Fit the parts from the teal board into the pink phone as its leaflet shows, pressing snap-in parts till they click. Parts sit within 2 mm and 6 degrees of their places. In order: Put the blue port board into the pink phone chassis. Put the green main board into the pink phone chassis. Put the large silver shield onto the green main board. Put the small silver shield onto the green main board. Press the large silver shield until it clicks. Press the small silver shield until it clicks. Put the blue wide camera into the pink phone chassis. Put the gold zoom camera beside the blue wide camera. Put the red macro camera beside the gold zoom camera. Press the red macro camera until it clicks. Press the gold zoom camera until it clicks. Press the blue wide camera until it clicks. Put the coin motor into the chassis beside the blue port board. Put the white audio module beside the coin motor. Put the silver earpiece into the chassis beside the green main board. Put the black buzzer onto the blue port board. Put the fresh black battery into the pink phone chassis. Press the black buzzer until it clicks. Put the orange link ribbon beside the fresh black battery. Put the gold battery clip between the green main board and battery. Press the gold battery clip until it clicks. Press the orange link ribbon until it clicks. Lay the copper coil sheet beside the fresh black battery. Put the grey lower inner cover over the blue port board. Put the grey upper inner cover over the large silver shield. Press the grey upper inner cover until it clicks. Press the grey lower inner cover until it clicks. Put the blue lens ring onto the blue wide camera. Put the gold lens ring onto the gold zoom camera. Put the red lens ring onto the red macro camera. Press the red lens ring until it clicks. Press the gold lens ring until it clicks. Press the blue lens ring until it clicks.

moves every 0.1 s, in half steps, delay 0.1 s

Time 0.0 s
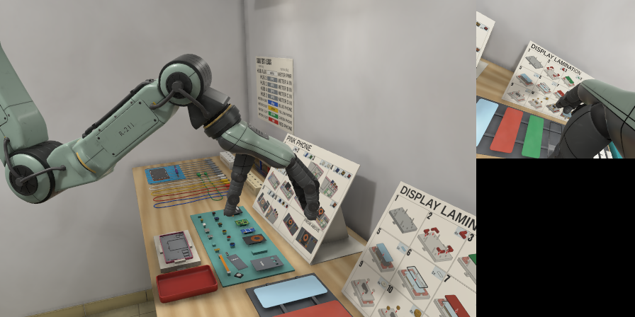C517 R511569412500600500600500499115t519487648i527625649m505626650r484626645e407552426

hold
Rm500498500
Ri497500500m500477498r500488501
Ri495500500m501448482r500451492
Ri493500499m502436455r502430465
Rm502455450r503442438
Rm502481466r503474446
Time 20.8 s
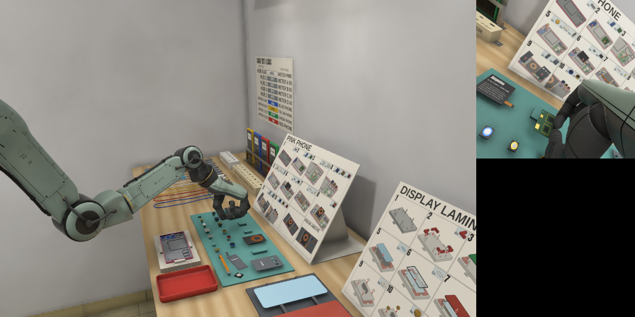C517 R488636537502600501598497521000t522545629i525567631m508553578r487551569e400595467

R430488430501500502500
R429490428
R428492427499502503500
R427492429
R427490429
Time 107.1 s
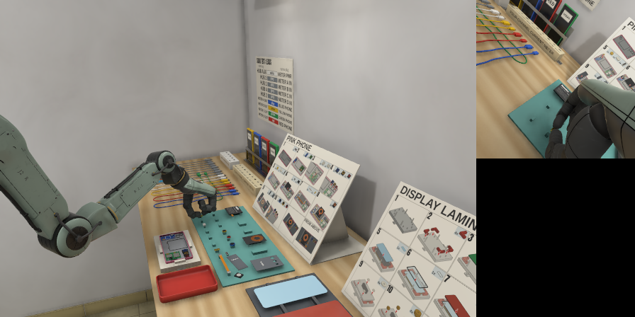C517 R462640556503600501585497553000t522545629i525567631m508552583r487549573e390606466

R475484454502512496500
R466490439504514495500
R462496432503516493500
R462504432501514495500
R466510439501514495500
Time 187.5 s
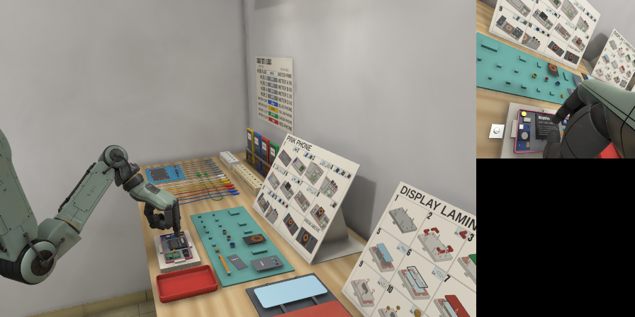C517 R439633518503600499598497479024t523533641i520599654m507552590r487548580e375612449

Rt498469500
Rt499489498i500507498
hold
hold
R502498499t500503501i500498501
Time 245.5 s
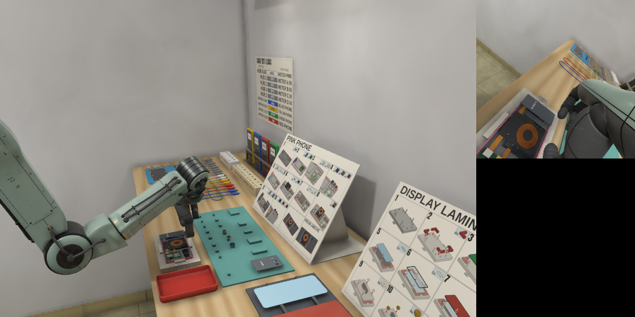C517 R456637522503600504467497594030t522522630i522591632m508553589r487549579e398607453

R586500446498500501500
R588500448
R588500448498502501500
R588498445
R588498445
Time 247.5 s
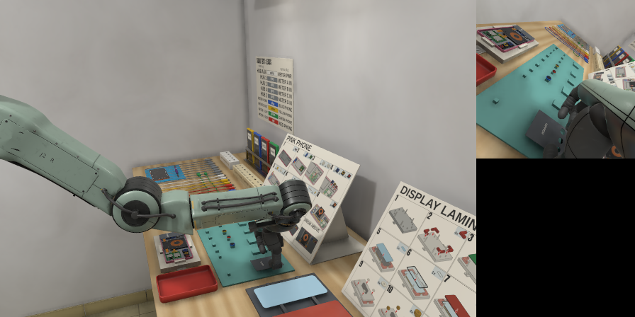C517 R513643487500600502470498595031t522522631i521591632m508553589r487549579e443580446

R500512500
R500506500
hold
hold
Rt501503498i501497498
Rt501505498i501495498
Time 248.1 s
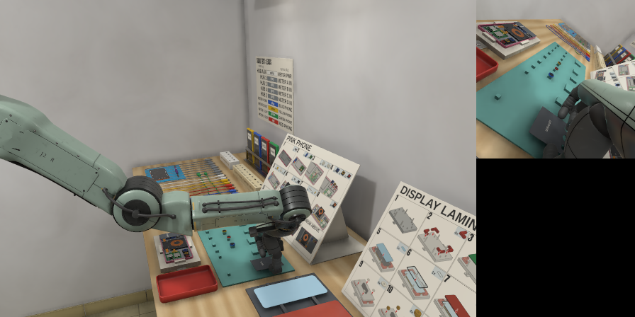C517 R514646487500600502470498595030t522523630i522590632m508553589r487549579e443579446

hold
Rt499500501i500499500
Rt499502501i500497500m500500496r500500497
Rt499502500
R500500500m500500496r500500496
R500496500t500504498i501496498m500500496r500500497
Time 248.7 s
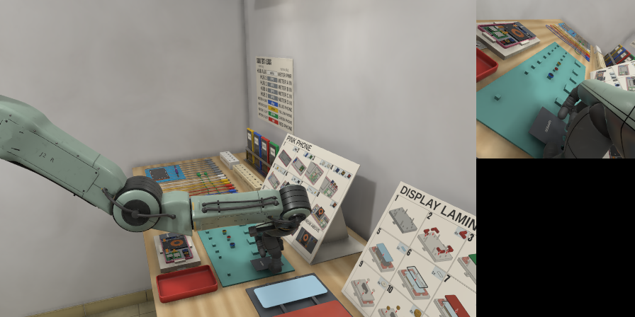C517 R513645487500600502470498595028t522524630i522589631m508553586r487549577e443579446

R500488500r500500497
R499482498m500500496r500500497
R499484498m500500496r500501497
hold
Rm500501498r500501498
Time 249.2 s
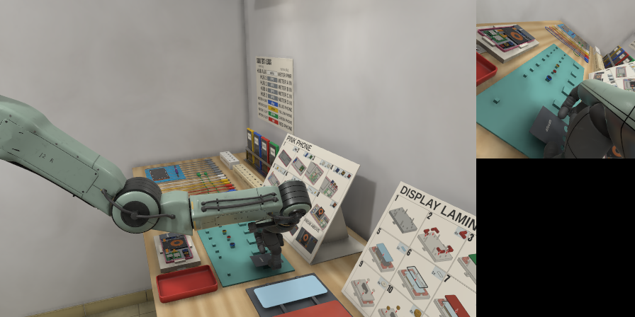C517 R513642487500600502470498595028t522524629i522589631m508553580r487549572e443580446

hold
Rr500501498
R496492500
R488482503
R474480506
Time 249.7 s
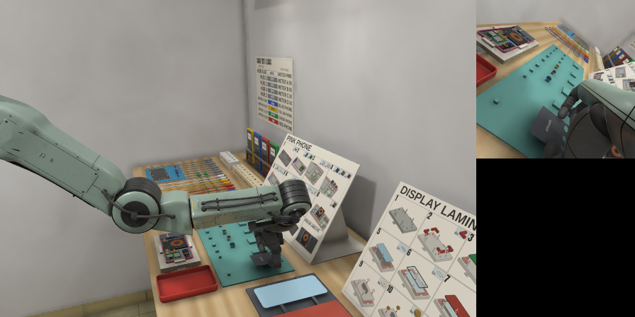C517 R513642487500600502470498595028t522524629i522589631m508554578r487551569e442580446

R457482510
R438484514502500499500
R423490516501500497500
R414496516
R409498519500500500500
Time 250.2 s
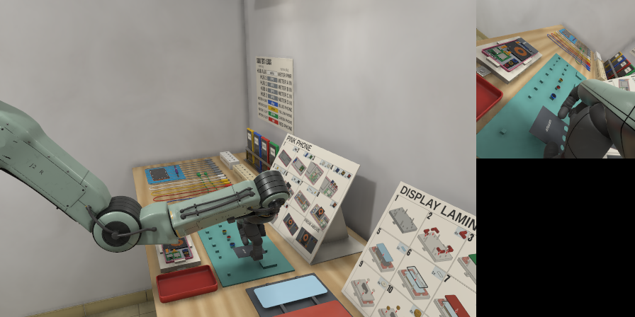C517 R500637490502600503470498595028t522524629i522589631m508554578r487551569e429592446

R406500522500500500500
R403502521500500500500
R403502521500498500500
R406504519502498499500
R413506517502500499500
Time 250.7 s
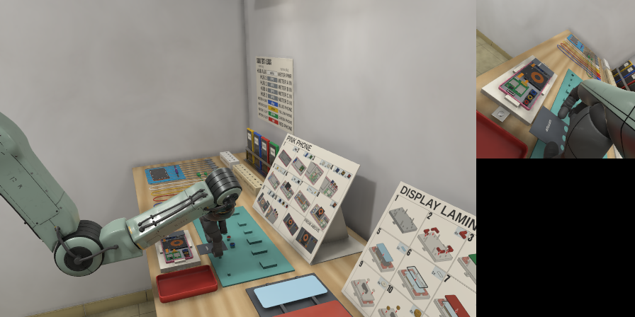C517 R474636495504600502470499595028t522524629i522589631m508554578r487551569e406605446

R421508517
R434512514500500500500
R451518511
R466522509
R481522504
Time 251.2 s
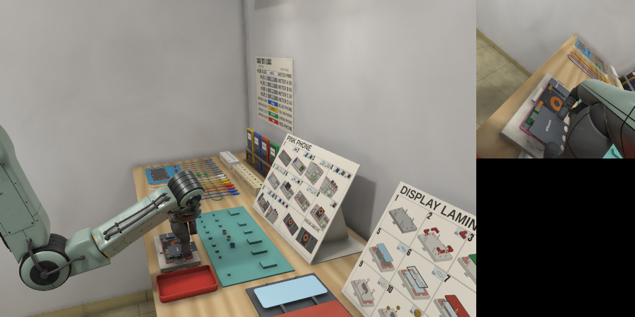C517 R454639499506600503470499595028t522524629i522589631m508554578r487551569e388610443

R493516500
R497508499
R500502500
hold
hold
R501502502
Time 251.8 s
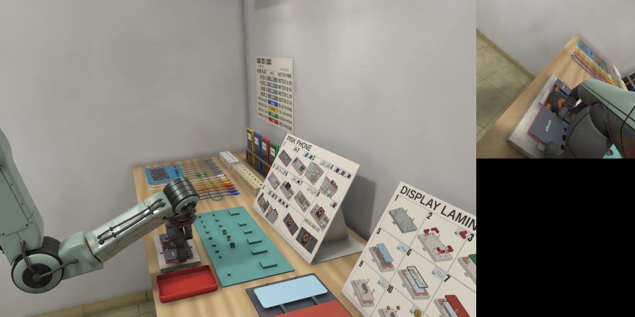C517 R451643500505600503470499595028t522524629i522589631m508554578r487551569e385611442

Rt501503499
R501502502
R501504502t501502499i500497499
Rt500501500i500499500
R500502500t499500500i500501500
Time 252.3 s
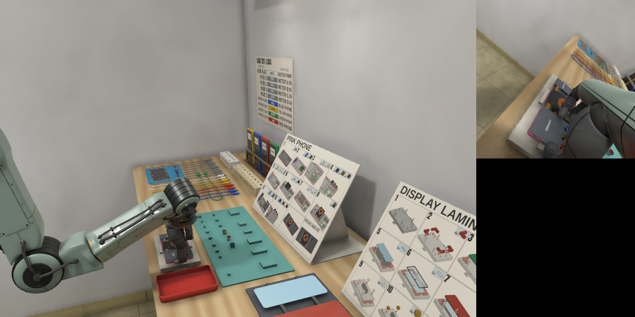C517 R452643500505600503470499595028t523524629i522589630m508554578r487551569e386611442

Rt499499500
Rt499498500i500502501
Ri499502502
R500500500t499498501i499502503
R500496500
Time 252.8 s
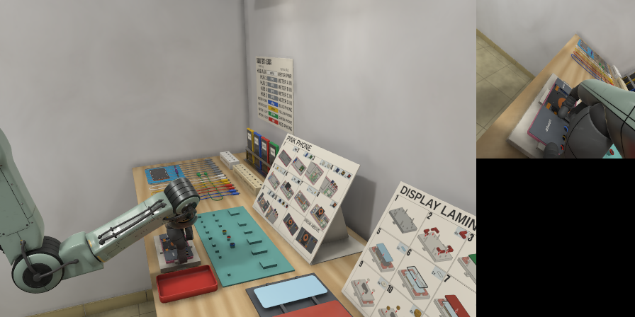C517 R452644500505600503470499595031t522523629i522591631m508554578r487551569e386611442

R500490500t500499501
R503482501i500501501
R505472501t500500501i500499499m500499505r500499504
R505470501m500499508r500499506
R505472501m500499508r500498508
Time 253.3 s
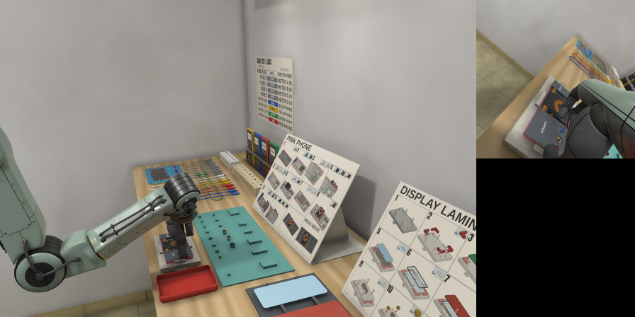C517 R452639500505600503470499595033t522521630i521592634m508553579r487550570e387611443

R504482502m500500506r500499506
Rr500499504
Rm500500502r500500502
hold
Rr500500501
Rt516509503i500509503m500500507r500500502
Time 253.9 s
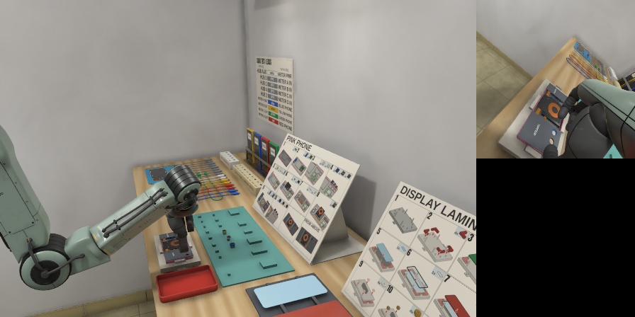C517 R453636501505600503470499595031t521521631i521591633m508552589r487548579e389610443

Rt546531500i502533507m498513538r500499519
Rt559555486i507561497m497564560r496530556
Rt544571468i509561485m498616532r492591555
Rt507571458i510542478m500613490r492616518
Rt484550469i507518485r495592478
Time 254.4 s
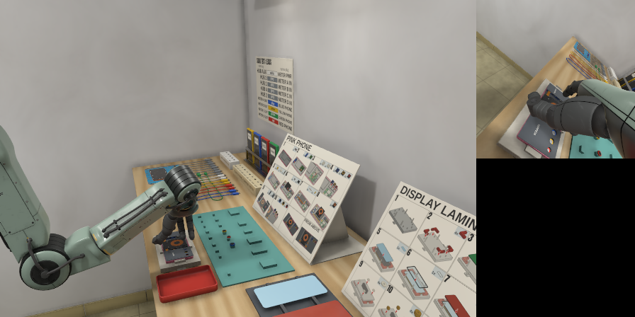C517 R453636501505600503470499595046t589587612i529659628m505643648r480608645e389610443

Rt487523485i504506495m501513490r499531484
Rt493503500i497488512m500490508r500505495
Rt496482512i489454531m499443525r501472517
Rt486465516i489417532m500394500r504420515
Rt472452509i495413517m502397460r508391475
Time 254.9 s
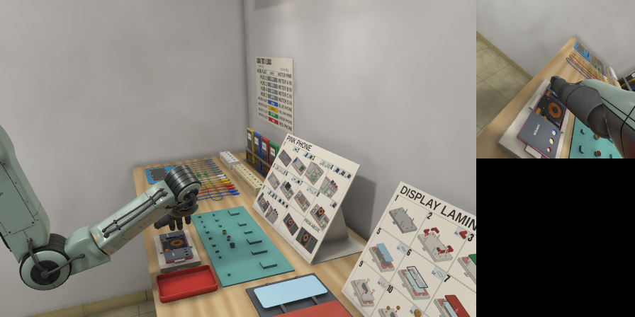C517 R453636501505600503470499595009t569611600i525640642m505639648r478649635e389610443

Rt463452496i500434500m503438444r508417443
Rt473467492i501468495r505466448
Ri501489497m501496489r501495477
Rt493496495i501496499m501499494r500499492
R503500501502502499500t498499497i500497499r500501495
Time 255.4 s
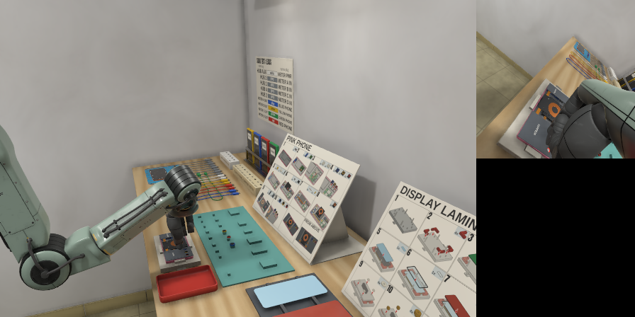C517 R453636501505600503470499595000t531553601i523560650m508552594r487548584e389610443

R512498509503510501500t498500498i500498499
R525496518504520502500t498500498
R536496525507530503500t498500498
R541498529508534502500i500498500
R539496530509534499500t499500499
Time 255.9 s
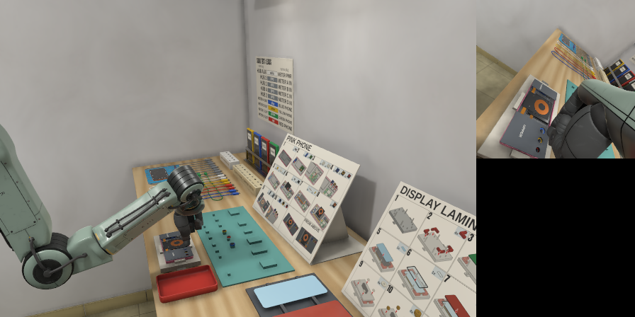C517 R459635505504600506488495599000t528553597i523558649m508552590r487549580e390610444

R536496530509536499500i500499500
R535496528509536499500i500501500
R532496525509536499500
R528498523510536497500
R524498521510536497500i500502501
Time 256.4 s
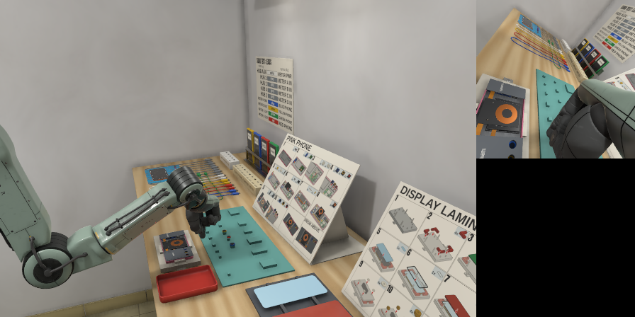C517 R469634513506599512521487597000t527552597i523556648m508552590r487549580e390610444

R519500516510536497500
R515500514509536495500
R510500513507536496500i499500500
R506500510507538496500
R501500506508536493500
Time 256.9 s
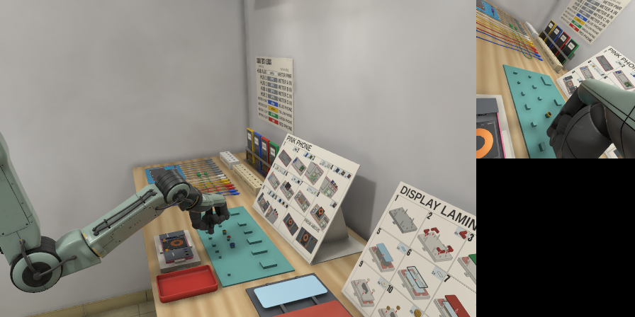C517 R474634518513598516552480583000t527553597i523558649m508552590r487549580e383611443

R497500502508536493500
R492500498508536493500
R491500496508536493500
R486504492506536494500
R479506489503536493500
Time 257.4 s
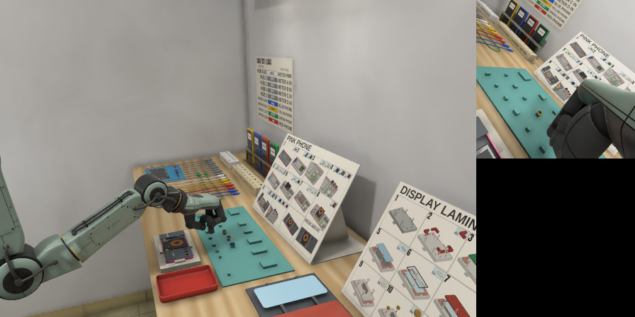C517 R473634517524596516576471558000t527553597i523558649m508552590r487549580e373612439

R476504487505534492500
R474504483505534492500
R470504481503536493500
R468506477502536492500
R464506475502536492500
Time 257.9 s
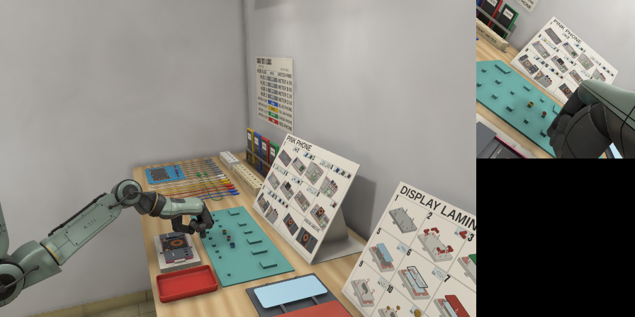C517 R466635513535593510589464529000t527553597i523558649m508552590r487549580e365613432

R461506474500536493500
R460506473500536493500
R459506471500536493500
R461506470500534496500
R462506471500530496500
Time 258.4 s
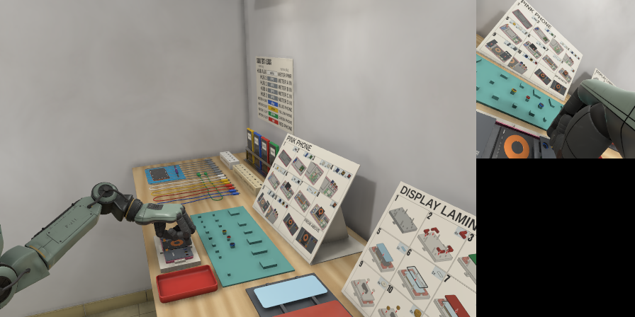C517 R455636504544590499590456497000t527553597i523558649m508552590r487549580e363612426

R467504476500526496500
R474506480498522497500
R487510489
R496514498497504502500
R500520500
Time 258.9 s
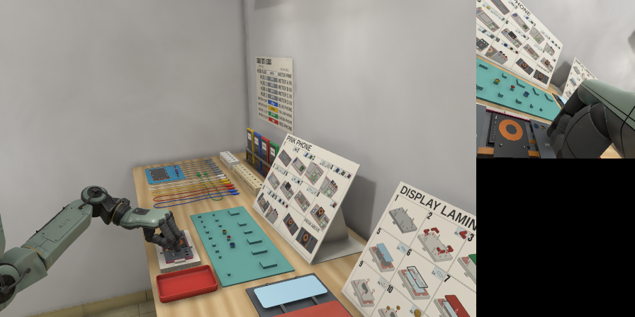C517 R449637499547588491586452481000t527553597i523558649m508552590r487549580e365612426

R500524500
R499524498
R499530498499500503500i500499500
R503532498
R504534500i501496499
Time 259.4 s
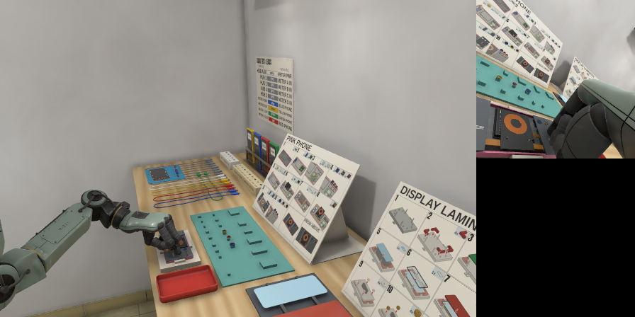C517 R448640499548587491585451480000t527553597i523561650m508552590r487549580e365612426

hold
R506532499
R508518498i501493498
R506504499
R505492497i501493498
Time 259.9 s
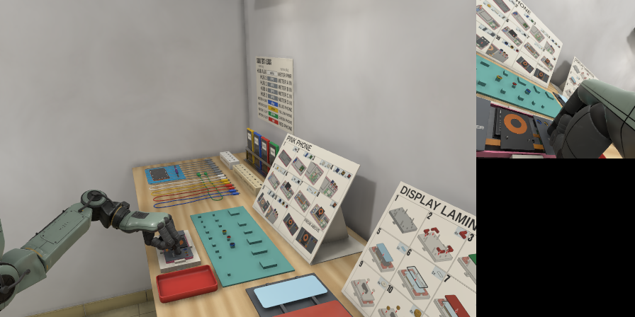C517 R448640499547588490585452481000t527553597i523560650m508552590r487549580e365612426

R501482502i501494498
R493482516
R489488532i500501500
R485494549i500502501
R481496565
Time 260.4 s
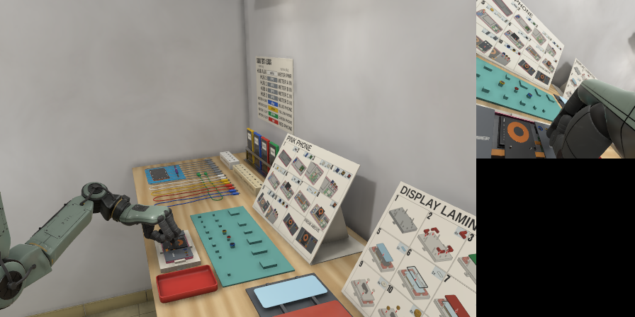C517 R447636504546588490586453481000t527552597i523556648m508552590r487549580e366612429

R478500572
R476500573
R479500566
R483502554
R487504540
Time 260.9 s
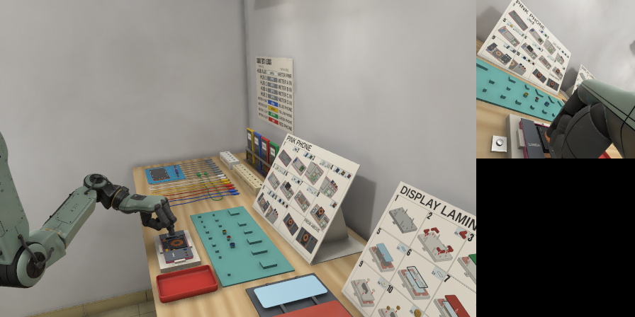C517 R441636523546588489586452481000t527553597i524557649m508552590r487549580e371612445

R491506531
R496510516
R498512504
R499518498
R500524500
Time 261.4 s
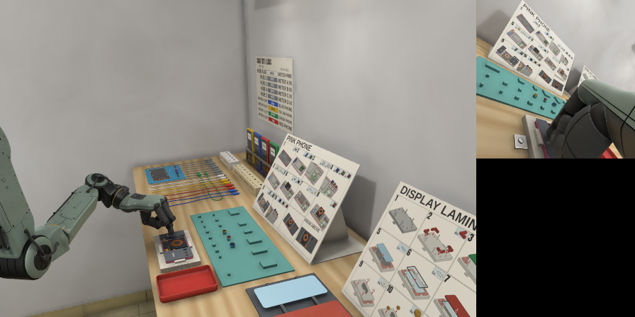C517 R439639528546588490586453481000t527553597i524557649m508552590r487549580e371611452

R500524500
R502530499
R504532500i500499500
R506534499
Ri500497499
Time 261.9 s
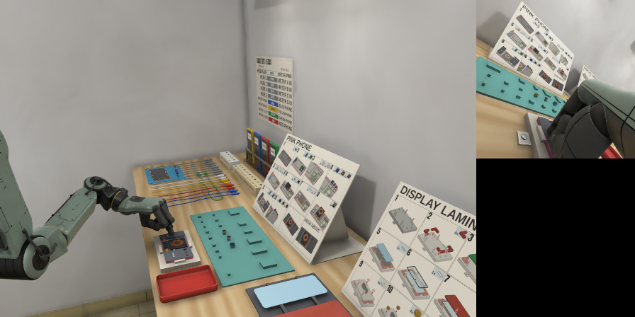C517 R438640529548587491585452480000t527553597i523561650m508552590r487549580e371611451

R508532498
R510518497i501495498
R510504497i501494498
R507492496
R503484498i500498499
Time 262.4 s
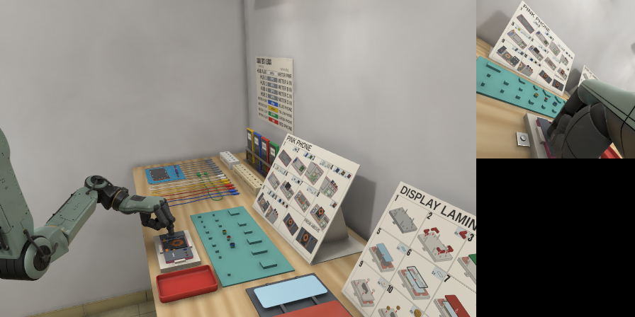C517 R439639528546588490586453481000t527553597i523558649m508552590r487549580e371612451

R500486500i500498499
R499494498i500501500
Ri500499500
R500500500
R500498500501500502500i500499500
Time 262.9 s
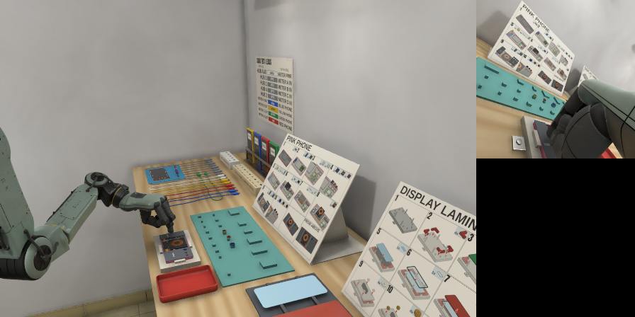C517 R439637528546588490586453481000t527553597i523556648m508552590r487549580e371611451

R501488495502500508500i500501500
R504480488504500514500i500502501
R508480474504500523500
R513484460506500529500
R513488452507500531500
